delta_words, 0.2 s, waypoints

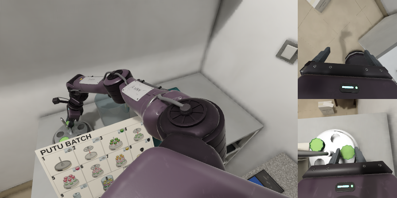R -435 660 474, -48 85 -24, -44 1 90, 45. L -564 665 -123, -10 99 4, 40 0 92, 110. Base. Head -66 45. Camera 749, 0 70 71, 100 0 0

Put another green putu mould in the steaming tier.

R right 0 open 12 L right 0 B500500500
